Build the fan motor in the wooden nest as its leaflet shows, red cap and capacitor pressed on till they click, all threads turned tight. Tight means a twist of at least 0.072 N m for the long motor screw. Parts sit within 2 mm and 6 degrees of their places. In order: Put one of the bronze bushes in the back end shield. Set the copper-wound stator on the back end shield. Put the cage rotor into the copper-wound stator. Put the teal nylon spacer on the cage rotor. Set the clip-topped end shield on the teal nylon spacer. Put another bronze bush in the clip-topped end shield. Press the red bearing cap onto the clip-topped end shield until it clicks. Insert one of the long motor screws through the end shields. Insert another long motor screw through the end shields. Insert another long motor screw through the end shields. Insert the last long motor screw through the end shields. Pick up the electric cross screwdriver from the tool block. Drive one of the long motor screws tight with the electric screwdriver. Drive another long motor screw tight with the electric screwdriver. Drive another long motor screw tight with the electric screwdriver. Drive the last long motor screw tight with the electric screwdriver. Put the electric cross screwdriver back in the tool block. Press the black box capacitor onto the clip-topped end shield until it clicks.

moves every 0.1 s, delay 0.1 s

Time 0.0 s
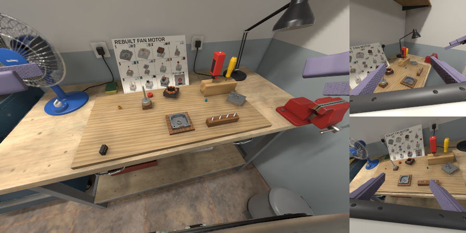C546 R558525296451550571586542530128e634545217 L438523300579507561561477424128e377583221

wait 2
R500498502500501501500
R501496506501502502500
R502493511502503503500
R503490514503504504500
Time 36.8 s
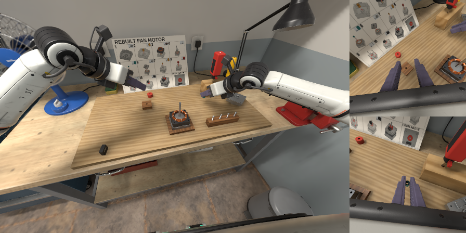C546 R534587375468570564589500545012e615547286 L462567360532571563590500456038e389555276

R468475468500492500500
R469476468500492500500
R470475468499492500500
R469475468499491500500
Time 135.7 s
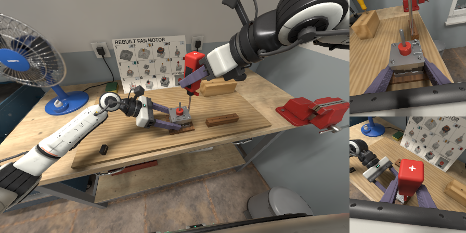C546 R509551339450568554573499569042e614511281 L501597340582554519523500403082e399579271

R500505498
R500503500
R500503500
hold
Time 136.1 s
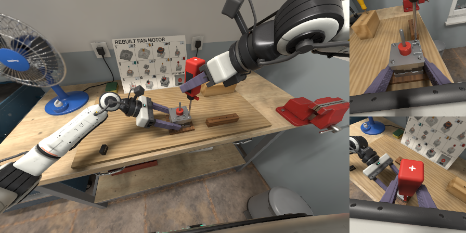C546 R509554338450569553573500568042e615512281 L501597340582554519523500403082e399579271

hold
R500504500
R500507500
hold
R500507500
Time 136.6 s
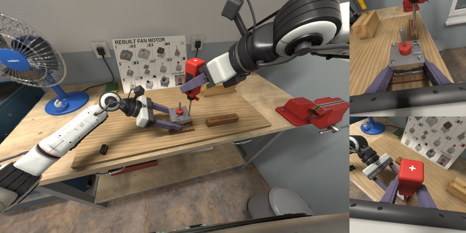C546 R509554338450568553573500568042e615512281 L501597340582555519523500403082e399579271

hold
hold
R500508501
hold
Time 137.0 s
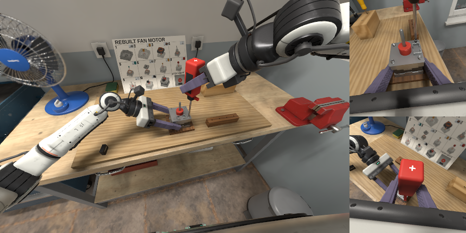C546 R509554338450568553573500568042e615512281 L501597340582555519523500403082e399579271

hold
hold
hold
hold
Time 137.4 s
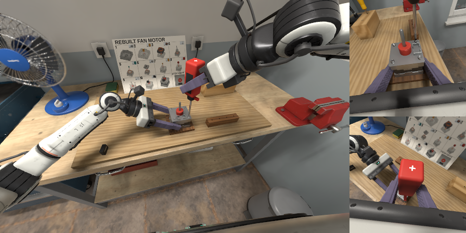C546 R509554338450568553573500568042e615512281 L501597340582555519523500403082e399579271

hold
R500507500
hold
hold
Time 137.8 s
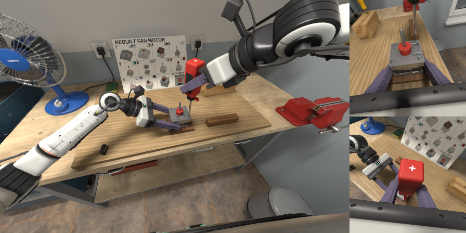C546 R510554338450568553573500568042e615512281 L501597340582555519523500403082e399579271

hold
R500507501
hold
R500507500
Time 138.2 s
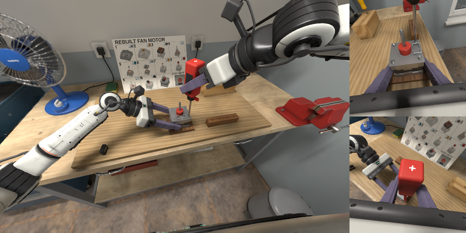C546 R509554338450568553573500568042e615513281 L501597340582555519523500403082e399579271

hold
hold
R500507501
hold
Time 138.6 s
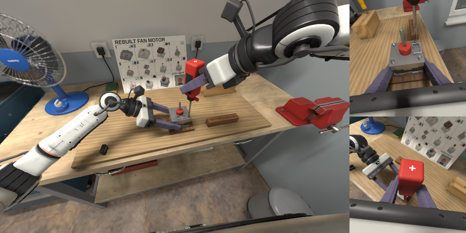C546 R509555338450568553573500568042e615513281 L501597340582555519523500403082e399579271

R500507500
hold
hold
R500507501
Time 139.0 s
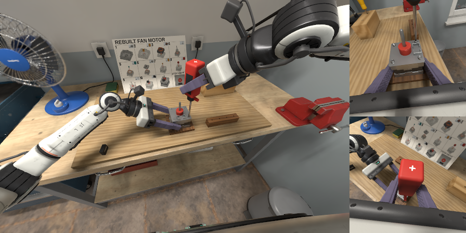C546 R509555338450568553573500568042e615513281 L501597340582555519523500403082e399579271

hold
R500507500
hold
hold
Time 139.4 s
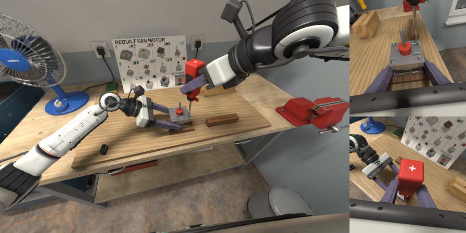C546 R509555338450568553573500568042e615513281 L501597340582555519523500403082e399579271

R500507500
hold
hold
hold
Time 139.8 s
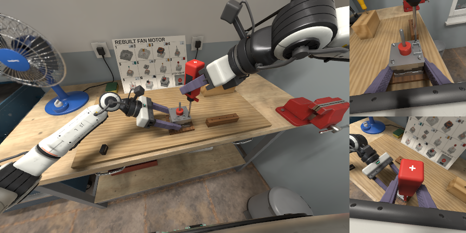C546 R509555338450568553573499569042e615513281 L501597340582555519523500403082e399579271

hold
hold
hold
hold
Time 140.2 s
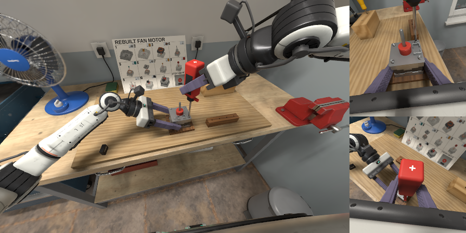C546 R509555338450569552572500570042e615513281 L501597340582555519523500403082e399579271

hold
hold
hold
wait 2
R501504501500501501500
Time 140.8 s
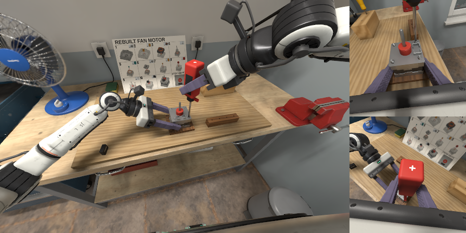C546 R509555338449569552571499570042e615513281 L501597340582555518522500402082e399579271

R501500501500499501500
R500497501500498500500
R500494500500498500500
R500490500
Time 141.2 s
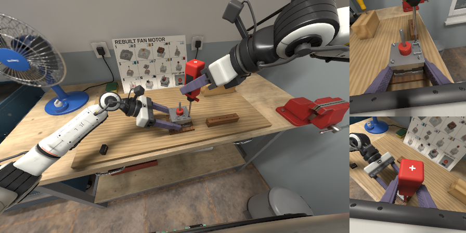C546 R509555338448569551570500572042e616514281 L501597339582555519522500403082e399579271

R499488499
R490489498
R479492496500502500500
R470496494500504500500e474479516
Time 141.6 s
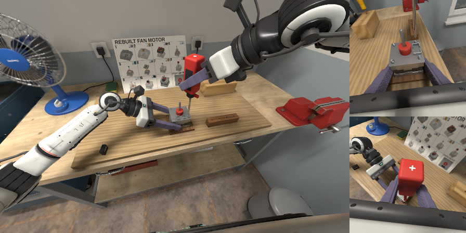C546 R506550337448569550569500572042e612510283 L501597340582555519522500403082e399579271

R467499493501504500500e470479517
R477505494e478489513
R489509497500501501500e490498507
R498508499
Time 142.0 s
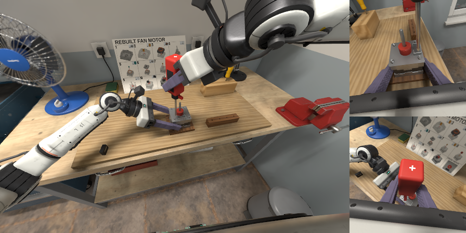C546 R495551335450568553573499569042e603505289 L502597340582555519522500403082e400579271

R500504499
R500503499
R500503500
hold
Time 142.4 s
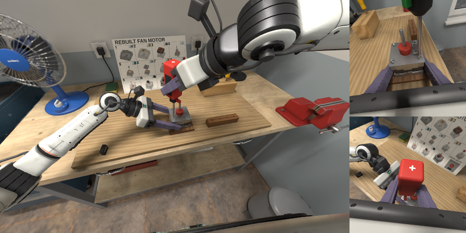C546 R494554335450568553573500569042e603505289 L501597340582555519522500403082e399579271

hold
R500505500
R500507500
hold
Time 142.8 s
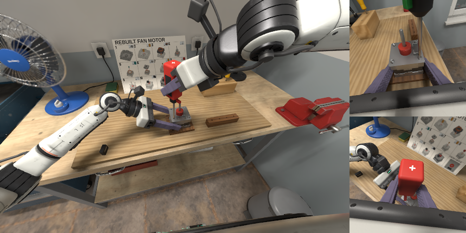C546 R494554335450568553573500569042e603506290 L501597340582555519523500403082e399579271

hold
hold
R500508501
hold
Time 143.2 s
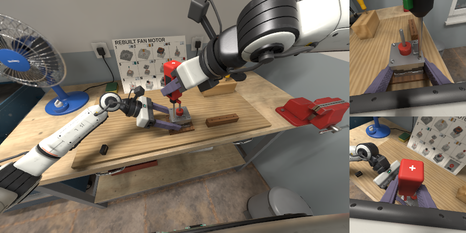C546 R494554335450568553573500569042e603506290 L501597340582555519523500403082e399579271

hold
hold
hold
hold
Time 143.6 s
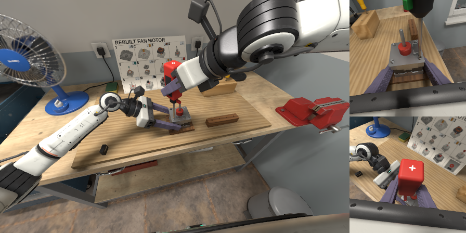C546 R494554335450568553573500569042e603506290 L501597340582555519523500403082e399579271

hold
hold
R500507501
hold
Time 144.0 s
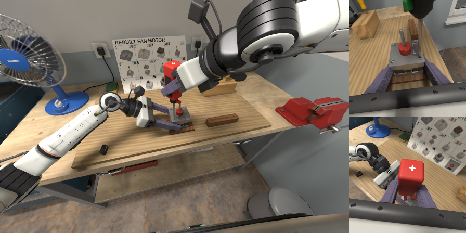C546 R494554335450568553573500569042e603506290 L501597340582555519523500403082e399579271

hold
R500507501
R500507501
hold
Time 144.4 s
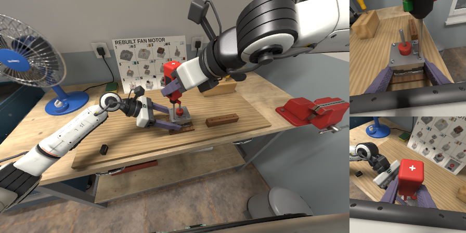C546 R494555335450568553573500569042e603506290 L501597340582555519523500403082e399579271

R500507501
hold
R500507501
hold
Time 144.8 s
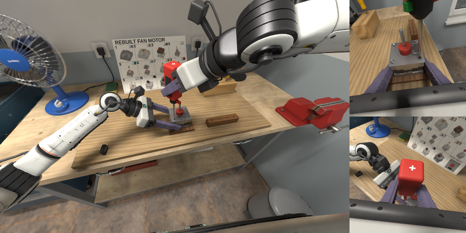C546 R494555335450568553573500569042e603506290 L501597340582555519523500403082e399579271

R500507501
hold
hold
R500507501
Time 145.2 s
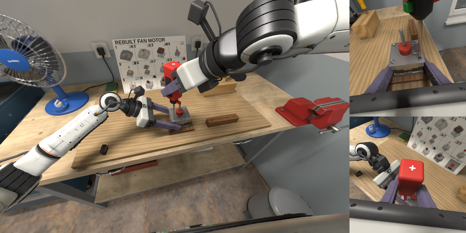C546 R494555335450568553573500569042e603506290 L501597340581555519523500403082e399579271

hold
R500507501
hold
hold
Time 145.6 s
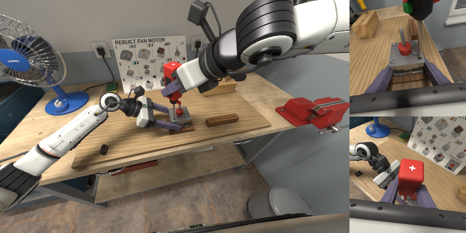C546 R494555335450568553573500569042e603506290 L501597340581555519523500403082e399579271

hold
R500507500
hold
hold
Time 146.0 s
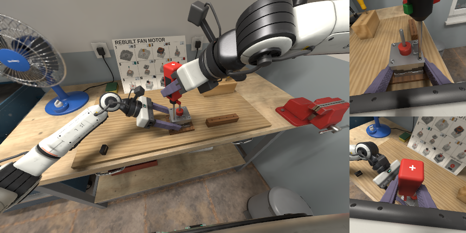C546 R494555335449568553572500569042e603506290 L501597340582555519523500403082e399579271

hold
hold
hold
hold
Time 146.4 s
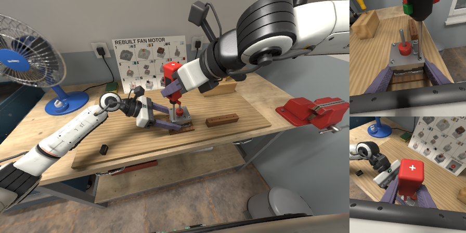C546 R494555335449568552571500570042e603507290 L501597340582555519522500403082e399579271

hold
hold
hold
hold
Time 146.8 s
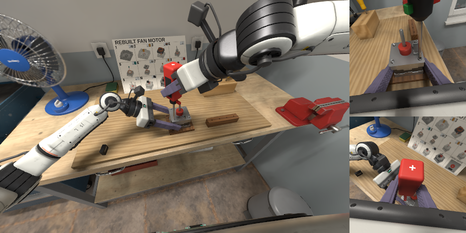C546 R494555335449568553572499569042e603506290 L501597340582555519522500403082e399579271

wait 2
R500503501500499500500
R500500501500497501500
R500497500500496501500
R499494500
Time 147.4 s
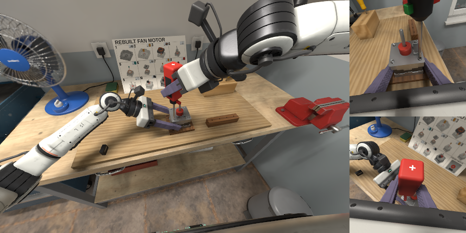C546 R494555335448568552571500571042e604507289 L501597340582555519522500403082e399579271

R499490500
R500488501
R498489510
R496492521500502500500
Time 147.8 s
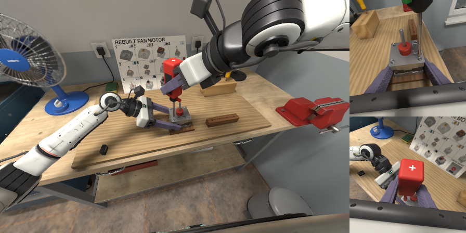C546 R494552335447567551569500572042e604507289 L501597340582555519522500403082e399579271

R493496530500504500500e485496509
R493499534500504500500e483497510
R495504524
R498509511501501500500
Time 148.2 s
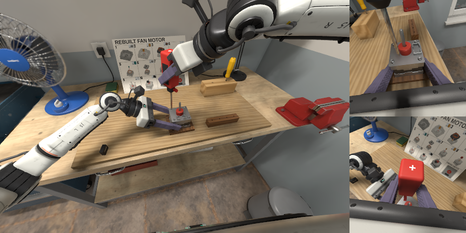C546 R491550347449568553572500569042e598505292 L501597340582555519522500403082e399579271

R500508503501501500500
R500504500
R500503500
R501503500
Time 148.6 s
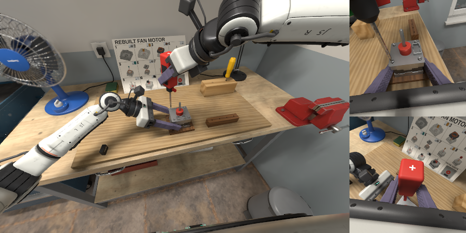C546 R491553350450568554573500569042e597507294 L501597340582555519523500403082e399579271

hold
hold
R500501500
hold
hold
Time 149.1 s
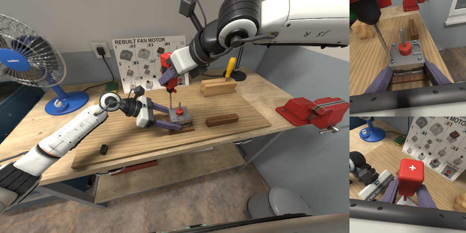C546 R491554350450568554573500569042e597507294 L501597340582555519523500403082e399579271

R500504500
R500506500
R500507500
R500507501
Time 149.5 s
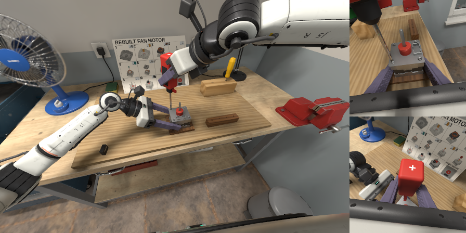C546 R491554350449567554573499569042e597507294 L501597340582555519523500403082e399579271

hold
hold
R500507501
hold
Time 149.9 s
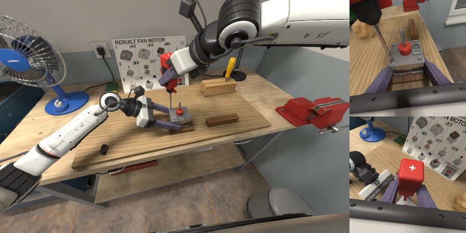C546 R491554350449567554573500569042e597507294 L501597340582555519523500403082e399579271

R500507501
hold
hold
R500507501
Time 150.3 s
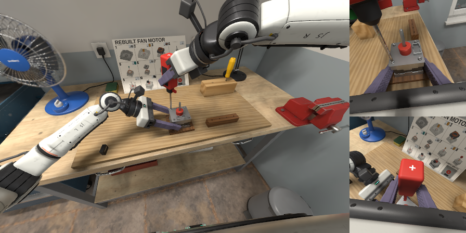C546 R491554350450568554573500569042e597507294 L501597340582555519523500403082e399579271

hold
R500507501
hold
R500507501
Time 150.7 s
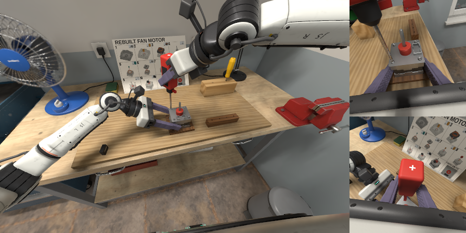C546 R491554350449567554573500569042e597507294 L501597340582555519523500403082e399579271

hold
R500507501
hold
R500507501
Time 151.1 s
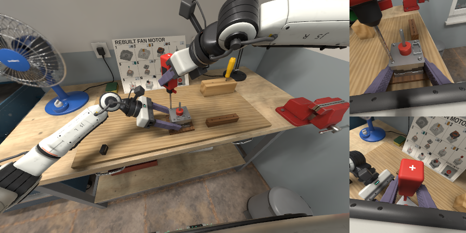C546 R491554350449567554573500569042e597507294 L501597340581555519523500403082e399579271

hold
hold
R500507501
hold
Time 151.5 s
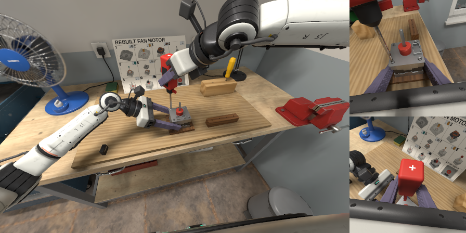C546 R491555350450568554573500569042e597508294 L501597340581555519523500403082e399579271

R500507501
hold
R500507501
hold
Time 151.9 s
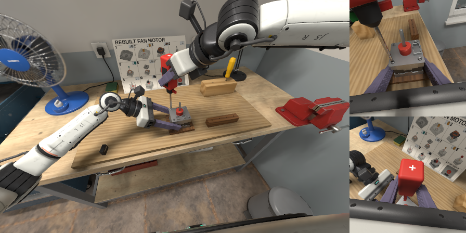C546 R491555350450568554573500569042e597508294 L501597340581555519523500403082e399579271

R500507501
hold
R500507501
hold
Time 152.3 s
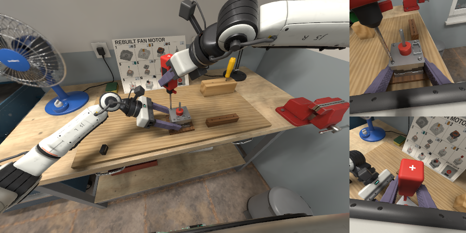C546 R491555350449567554573500569042e597508294 L501597340581555519523500403082e399579271

R500507501
hold
R500507501
hold
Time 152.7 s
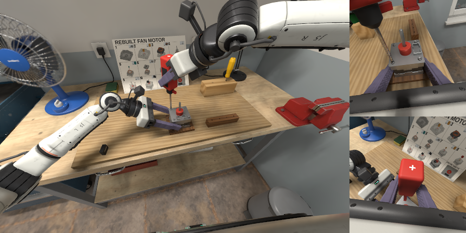C546 R491555350449568554572499569042e597508294 L501597340581555519523500403082e399579271

hold
hold
hold
hold
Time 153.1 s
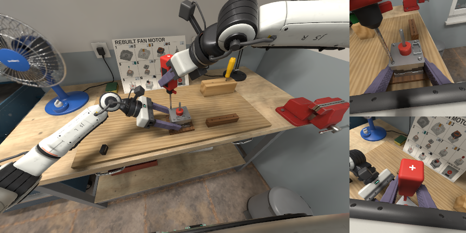C546 R491555350449568553571500570042e597508294 L501597340581555519523500403082e399579271

hold
hold
hold
hold
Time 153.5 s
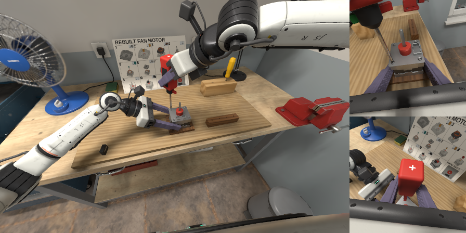C546 R491555350449568553572499570042e598508295 L501597340582555519522500403082e399579271

hold
R500503501500499500500
R500500500500497500500
R500497500500497501500
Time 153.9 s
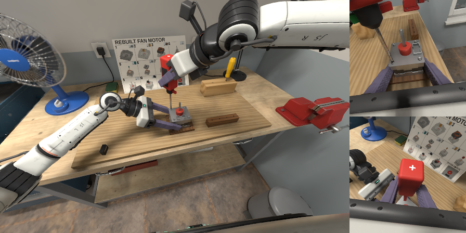C546 R491555350448568552571500571042e598508294 L501597340582555519522500403082e399579271

R500494500500497501500
R499489500
R500487501500500500500
R505485505500502500500
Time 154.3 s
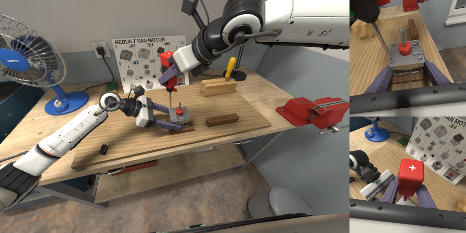C546 R490552350446567550568500573042e599509294 L501597339582555519522500403082e399579271

R512484511500503500500
R524489522501506500500e507497493
R534495532501510500500
R538498536500511500500
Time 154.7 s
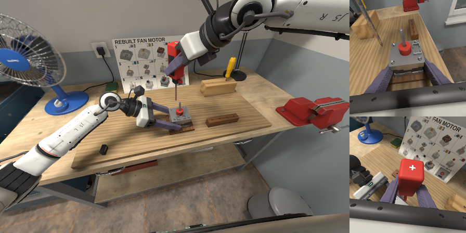C546 R498547357450567555574500568042e600507292 L501597340582555519522500403082e399579271

R539499537500511500500
R539499537501511500500
R539499537501511500500
R539499537500511500500e502501499
